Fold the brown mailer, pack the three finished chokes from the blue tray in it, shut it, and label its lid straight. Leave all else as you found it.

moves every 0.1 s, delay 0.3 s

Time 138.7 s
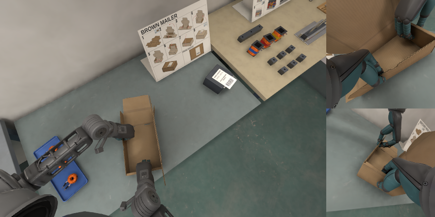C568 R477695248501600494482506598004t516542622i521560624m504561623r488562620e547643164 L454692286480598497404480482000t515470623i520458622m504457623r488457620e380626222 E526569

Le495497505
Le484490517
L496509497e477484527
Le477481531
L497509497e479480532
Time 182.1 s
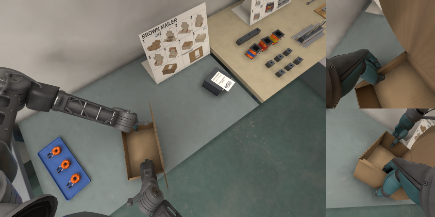C568 R479709249500600495479505598035t515518625i521567624m504569624r488564622e552643167 L464703301507592462518461410006t516462623i520441624m504440624r488441620e391594301 E526569

L502500496510500502500e507505502
L502501495512500502500i498516493r500502499
L502502495513500502500
L502503495514500502500
L501504494514500502500
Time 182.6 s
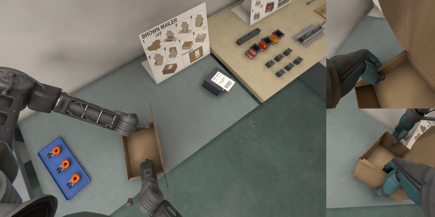C568 R479709249501600495479505598035t515518625i521567624m504569624r488564622e552643167 L464703301505596473519473406005t516462622i522442624m504442624r488442621e394596301 E526569

L501505495514500503500
L501506495513500503500
L501506496508500502500
L501505497503500500500t502481492r500503499
hold
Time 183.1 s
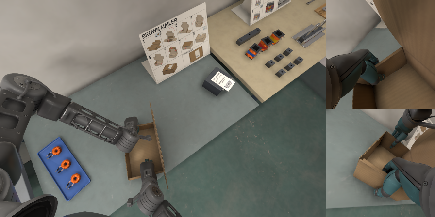C568 R479709249501600495479505598035t515518625i521567624m504569624r488564622e552643167 L464704300500600499519499402003t516460622i522442624m504442624r488442620e399603300 E526569

hold
L501504498t501485494i499512495m500507497
L501502498t500495498i499504498m500502499r500501500
L501501498t500501500i500499500m500499500r500499500
L501500498t500503500i500497500m500497500r500497500
L501499498t500505500i501496500m500496500r500495500
L500498499t500512501i500491500m500491500r500490500
L500498500t500511502i500490501m500491500r500491501
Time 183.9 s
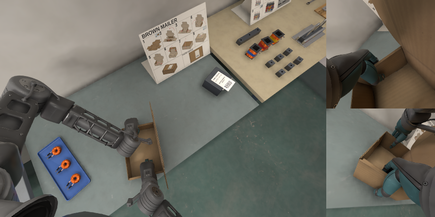C568 R479709249501600495479505598035t515518625i521567624m504569624r488564622e552643167 L464704300500600501519501402008t516462622i521439624m504439625r488440621e399604300 E526569

Li499493501m500494500r500494501
Lt499504502i500499501m500498501r500499501
L500500500i500502500m500501500
R502503498 L500497500m500501500e502497502
R502483499497500499500 L500484500497499500500e495488504
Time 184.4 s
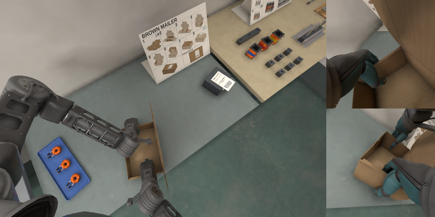C568 R479709249501600495479505598035t515518625i521567624m504569624r488564622e552643168 L464703300500600501519501402030t515474624i521428625m504430625r488430622e399603300 E526569

R502459499 L500470501494498499500e486480504
R500443500498499499500t500502499i500503500m500503500r500508500 L501463501493498498500e483478503
R498446494 L502465498494499499500e486481502
R498463481r500507500 L506473490496500500500e495490502
R499482469 L510483485e504499503
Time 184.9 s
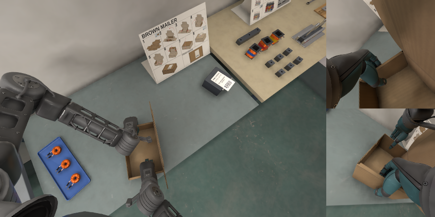C568 R480698248501600493479507598035t515519625i521570625m504570625r488565622e553643167 L464695300501600496521496402030t515475625i521431625m504430625r488431622e394597301 E526569

R500501474 L508498488
R500511490 L503510496
R499514501 L500514501
R500512501 L500512501
R500510499 L500510499
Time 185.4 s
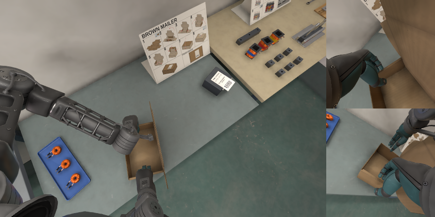C568 R479686238502600491479509597036t515521624i521572625m504573625r488573622e554641161 L467686295502600491521491403030t515475625i521431625m504430625r488431622e395596302 E526569

R501512498 L500511498
R501513497i501504502m500502501 L500511497m500498501
R502513495 L500510496i500495502
Ri501507503m499504502 Li500493503m500496503r500499500
Ri501509503m499505502 Li500492503m500495504
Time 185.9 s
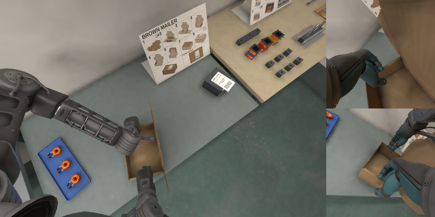C568 R479689240501600494479506598032t515521624i520567623m504569624r488573622e555642161 L467690296502600493521493403025t515475625i521435624m504434623r488431622e396598301 E526569

Ri501510503m499506503 L499509496i501490503m501494504
Ri501511503 Li501489502
Ri501512503m500506503 Li501488502m501493504
R502508494i502513503m500506503e498496500 L499505497i501487502m501493504e501496500
R502500494i502514503m500506503e498488500 L500497497i501487502m501492504e501488500
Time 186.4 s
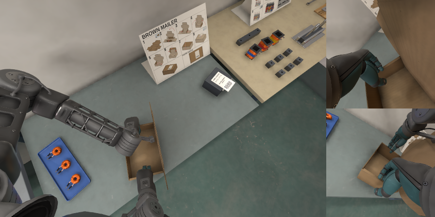C568 R479689240500600494479506598033t515521624i521567624m504570624r488573622e555641161 L467690296501600493521493403025t515475625i521436625m504434624r488430622e396598301 E526569

R501490496i502513502m500505502e498481501 L500487498i501487501m500493503e500481500
R501480499i500504500e499478502 L499477501e498476500
R500474501i499494499m500498499e499478501 L499474502i500503499m499503498e497474500
R500477500i499492498m500496498e499478501 L500477500i499508499m500505498e499477500
R499482500e499478501 L501482499i499508499e501480500
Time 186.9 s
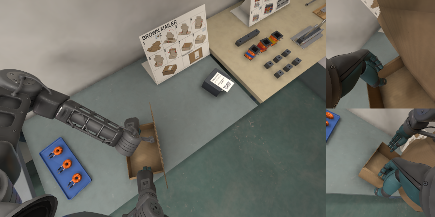C568 R479691239502600492479508597043t515521624i522581627m504577627r488573622e555640161 L467691295501600492521492403036t515475625i522423627m505426628r488430622e396596302 E526569

R500489500e500482501 L501489499m500502499e502485500
Ri500499500 L500497500i500502500e502493500
hold
hold
hold
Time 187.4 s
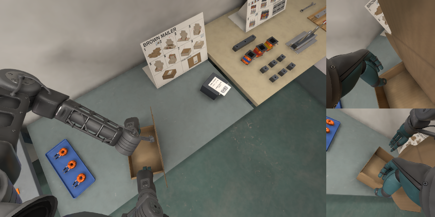C568 R479692239502600491479509597037t515521624i521573625m504573625r488573622e555641161 L467692295502600491521491403030t515475625i521430625m504430625r488430622e397598301 E526569

hold
B496502501
B486508505
B472516511
B461523515
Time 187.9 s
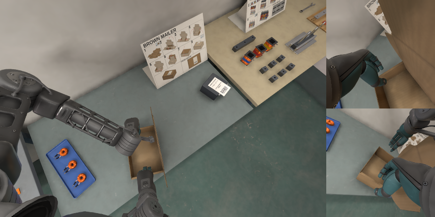C568 R479692239502600492479509597037t515521624i521572625m504573625r488573622e555641161 L468692295502600491521491403029t515475625i521431625m504431625r488430622e396598301 E526569

B457526515
B462523513
B473516510
B489507505
hold
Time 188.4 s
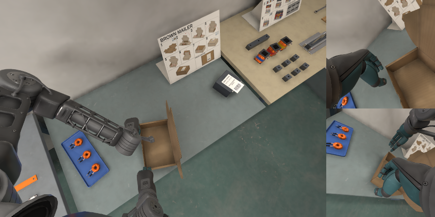C568 R479692238502600491479509597037t515521624i521572625m504573625r488573622e556641162 L467692295501600491521491403029t515475625i521431625m504431625r488430622e399598303 E526569

R503500503
hold
hold
hold
hold
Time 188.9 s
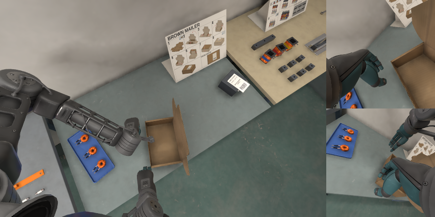C568 R479692239502600491479509597037t515521624i521572625m504573625r488573622e555641161 L467692295502600491521491403029t515475625i521431625m504431625r488430622e397598302 E526569

hold
hold
R500499500e500503500 L500499500e499501500
Re500508500 Le497504501
Re499512500 Le496506501
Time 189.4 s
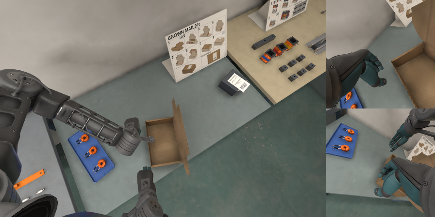C568 R479692239502600491479509597037t515521624i521572625m504573625r488573622e555641161 L467692295502600491521491403029t515475625i521431625m504431625r488430622e397598302 E526569

R500501500e499512500 L500500500e497507501
Re499509500 L500501500e498506500
L500501500
hold
hold
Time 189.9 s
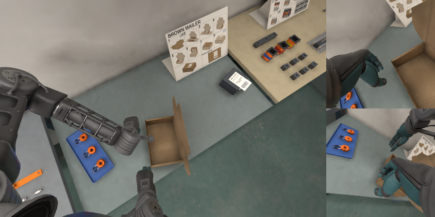C568 R479687239502600491479509597037t515521624i521572625m504573625r488573622e554641161 L467687295502600491521491403029t515475625i521431625m504431625r488430622e395596302 E526569

hold
R511492496501499500500 L491501494500511500500t500507500i500494500m500494500r500494500
R524485491501498500500 L483502488501523499500t500517500i500483500m500484500r500487500
R535487485502497501500 L478502484501528499500m500484500r500487500
R541494483502497501500 L479502483501529499500r500489500
R544497482502497500500 L480502484501528499500
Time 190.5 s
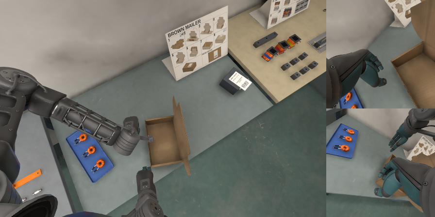C568 R484684237502600492477508597037t515521624i521572625m504573625r488573622e559640159 L464687293501600492506492401042t515482625i521424626m504424625r488424622e390594300 E526569

R544497482503496500500 L479502484500528499500e465482476
R543498482503496501500 L478502484500528499500e464482471
R544498482502496501500 L478503483501528499500e465482469
R544498482502497501500 L478502484501528499500
R541497484502497500500 L478502485500528499500
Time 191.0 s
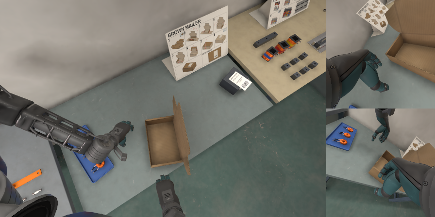C568 R504681229501600497471503596037t515521624i521572625m504573625r488573622e585625150 L454688285499600493460493409063t515492625i521414625m504414625r488414622e372584289 E526569

R526498490501498500500 L478502485500528499500
L478503485501528499500
R500501500 L477502485500528499500
L478502484500528499500
L479502484500528499500
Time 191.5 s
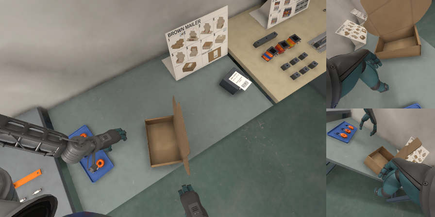C568 R522680222500600500467500594037t515521624i521572625m504573625r488573622e601607146 L441689276497600496417496445063t515492625i521414625m504414625r488413622e360574276 E526569

L479503485500527499500
L483502488500522499500
L487502491500517499500
L489502492500514499500
Re500500501 L488502492500515500500e502495504
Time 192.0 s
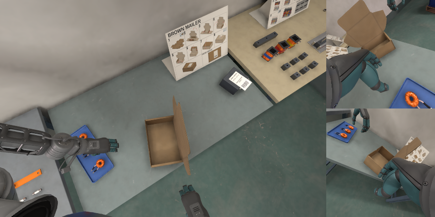C568 R522680222500600500467500594037t515521624i521572625m504573625r488573622e601607146 L431690269498600498401497487063t515492625i521414625m504414625r488413622e356568270 E526569

L486502490500518500500e502495506
Re498500497 L483503486500523500500e502495505
L480506486501525499500
L478511485500526499500
L483525489500521500500
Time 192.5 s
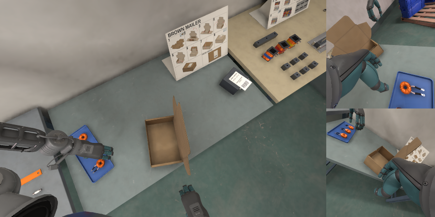C568 R522681222500600500467500594037t515521624i521572625m504573625r488573622e601607146 L425692264499600499402499517063t515492625i521414625m504414625r488413622e357566271 E526569

L490540493500513500500
L496535496500506500500
L498516498
R499500500
hold
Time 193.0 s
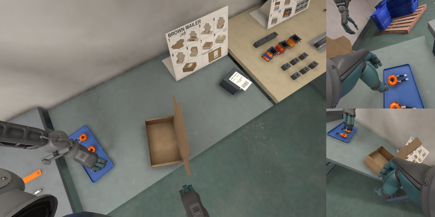C568 R522680222500600500467500594037t515521624i521572625m504573625r488573622e600607145 L417704259500600500414500550063t515492625i521414625m504414625r488413622e359576274 E526569

hold
hold
L502516500t500496500i500505500m500505500r500505500
L504531500
L505534500i500505500m500505500r500505500
L502527500t500497500i500505500m500505500r500505500
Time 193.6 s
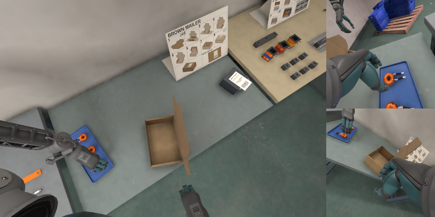C568 R522681222500600500467500594037t515521624i521572625m504573625r488573622e600607145 L417708259500600500414500551062t515492625i521415625m504414625r488414622e360579274 E526569

L499516500t500497500i500505500m500505500r500505500
Lt500497500i500505500m500505500r500505500
Lt500501500i500505500m500505500r500505500
Li500505500m500505500
Li500505500m500505500
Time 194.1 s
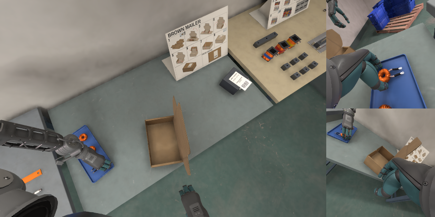C568 R522681222500600500467500594037t515521624i521572625m504573625r488573622e600607145 L418719258501600500414501551050t515488625i521423626m504422625r487421621e363589275 E526569

L497503501i500505500m500505500r500504501
Li500506500m500505500r500504501
Li500506500m500505500
L497504501500500502500i500500499m500505500r500499500
R500501500 Li500499500m500505500
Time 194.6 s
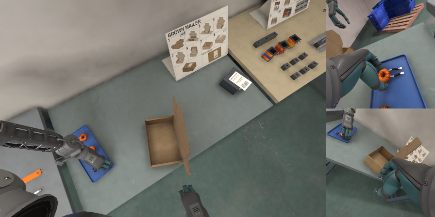C568 R522681222500600500467500594037t515521624i521572625m504573625r488573622e600607145 L419718258501600500414501551044t515489625i521430626m504430625r487423621e363589275 E526569

Re498495500 Lm500505500e503501499
Re497491500 L497504501t500497500i500501500m500500499r500499501e505500499
R500500500e496489500 Lt501490499i500505499m500501499r500500501e506500499
Re495489500 Lt501483498i500508498m500502499r500502501e507500499
Re495488500 Lt501481497i499510497m500505498e507499498
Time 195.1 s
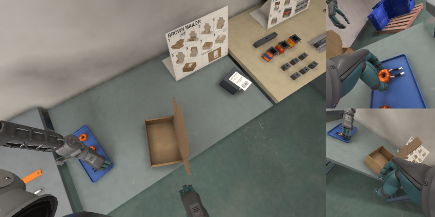C568 R522683222500600500467500594037t515521624i521572625m504573625r488573622e600607145 L419720258501600500414501551041t515490625i521431626m504436626r487422621e364590274 E526569

Re496489500 L498503501r500503501e507499498
R500500500e496491500 Lt501482497i499513497m500508498e506499499
R500499500e498493500
Lr500503500
hold
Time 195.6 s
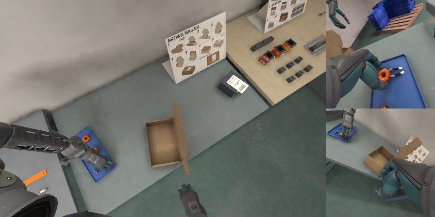C568 R522691222500600500467500594037t515521624i521572625m504573625r488573622e597611145 L419729258501600500414501552037t515486624i521431625m504436625r487422621e367598273 E526569

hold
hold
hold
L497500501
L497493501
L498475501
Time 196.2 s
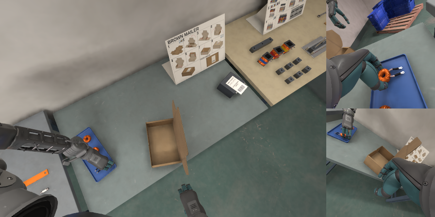C568 R522693222500600500467500594037t515521624i521572625m504573625r488573622e597612145 L419731258501600500414501552037t515486624i521432626m504437625r487423620e367600273 E526569

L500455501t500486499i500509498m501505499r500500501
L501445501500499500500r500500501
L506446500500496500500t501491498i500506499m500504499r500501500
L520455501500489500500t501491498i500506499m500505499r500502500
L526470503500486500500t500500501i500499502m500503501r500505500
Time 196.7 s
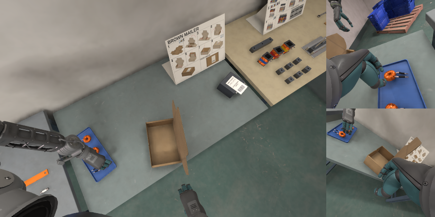C568 R522693222500600500467500594037t515521624i521572625m504573625r488573622e597612145 L418712259500600500414500550016t515473623i521441624m504442624r487425622e362586275 E526569

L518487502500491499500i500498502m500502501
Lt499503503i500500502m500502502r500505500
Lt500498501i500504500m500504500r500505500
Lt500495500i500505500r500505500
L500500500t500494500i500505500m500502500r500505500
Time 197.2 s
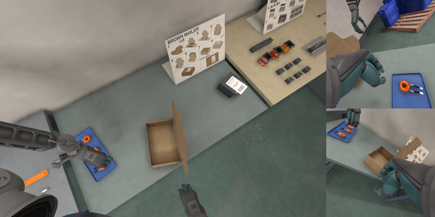C568 R522693222500600500467500594037t515521624i521572625m504573625r488573622e597612145 L426702260500600500407500537011t515471624i521443626m504447625r487431621e360576274 E526569

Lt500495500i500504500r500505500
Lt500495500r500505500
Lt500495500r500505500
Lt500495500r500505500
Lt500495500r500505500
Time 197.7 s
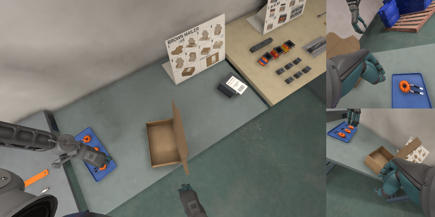C568 R522693222500600500467500594037t515521624i521572625m504573625r488573622e597612145 L426702260500600501407500538000t515464624i521449625m504449625r487438622e360576274 E526569

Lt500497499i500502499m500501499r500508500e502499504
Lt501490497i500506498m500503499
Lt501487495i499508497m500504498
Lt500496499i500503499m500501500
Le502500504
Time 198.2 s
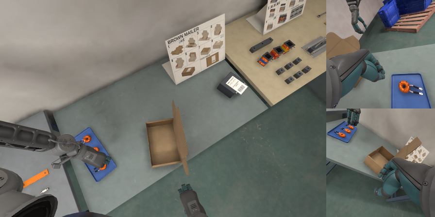C568 R522693222500600500467500594037t515521624i521572625m504573625r488573622e597612145 L426702260500600501407500538000t515459624i521449626m504451625r487448622e360576275 E526569

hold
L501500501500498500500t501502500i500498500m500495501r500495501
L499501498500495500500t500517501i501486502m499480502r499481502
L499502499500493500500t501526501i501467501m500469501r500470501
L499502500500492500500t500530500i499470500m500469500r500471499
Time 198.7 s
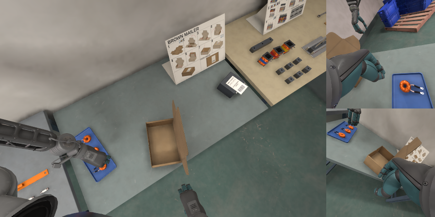C568 R522693222500600500467500594037t515521624i521572625m504573625r488573622e597612145 L426702259500600500407500536000t515460624i521448626m504448626r487446622e361576276 E526569

L499502500500493500500i499482498m500481498
L499502499500493500500i499492498
L500502500500493499500m500498499
L499502500500493500500
L499502500501492500500
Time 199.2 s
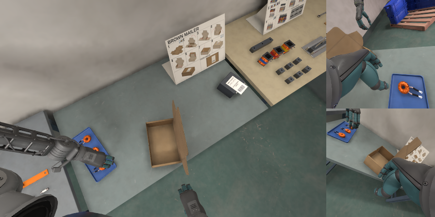C568 R522693222500600500467500594037t515521624i521572625m504573625r488573622e597612145 L425703259500600500403500524061t515491625i521417626m504414625r487414622e359577274 E526569

L499502500501492500500
L498502499501491500500e497502493
L498502500500491500500
L498502502501490500500
L498503500501491500500
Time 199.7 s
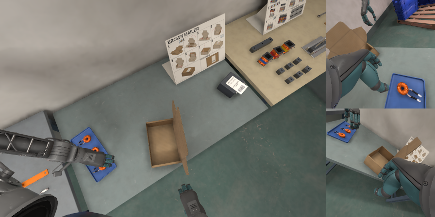C568 R522693222500600500467500594037t515521624i521572625m504573625r488573622e597612145 L425704258500600500401500512064t515493625i521414625m504414625r487414622e358578270 E526569

L498503499500492500500e497503492
L498504500500486500500
L496506498500477500500
L495508498500472500500
L495508498500472500500
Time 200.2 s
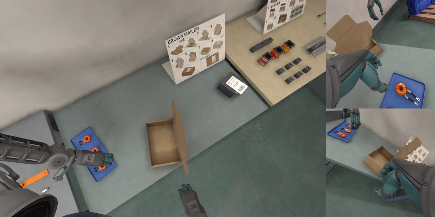C568 R522693222500600500467500594037t515521624i521572625m504573625r488573622e597612145 L424705259500600500400500493064t515493625i521414625m504414625r487414622e357579267 E526569

L495508498500472500500
L495508498501472500500
L496507498501472500500
L496507498500472500500
L496507498500472500500
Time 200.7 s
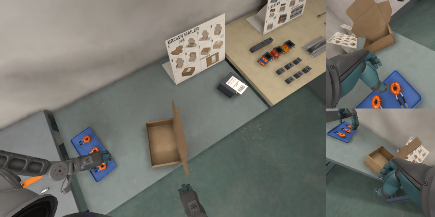C568 R522693222500600500467500594037t515521624i521572625m504573625r488573622e597612145 L421710258500600500417500445064t515493625i521414625m504414625r487414622e355585260 E526569

L496508498500472500500
L496508498500472500500
L496507499501472500500
L496507498501472500500
L496508498500472500500e505517480
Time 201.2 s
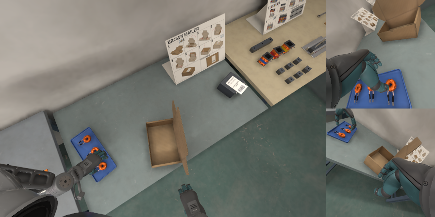C568 R522693222500600500467500594037t515521624i521572625m504573625r488573622e597612145 L419714257500600500459500409064t515493625i521414625m504414625r487414622e355593249 E526569

L496508498500473500500
L496507499500473500500
L497505498500481500500
hold
hold
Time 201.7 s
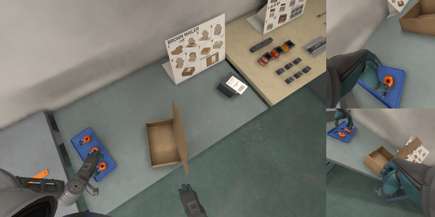C568 R522693222500600500467500594037t515521624i521572625m504573625r488573622e597612145 L417717256500600500504500400064t515493625i521414625m504414625r487414622e358601238 E526569

hold
L498516500t500497500i500504500m500503500r500503500
L496531500t500495500i500506500m500505500r500505500
L497534500
L499526500t500496500i500505500m500505500r500505500
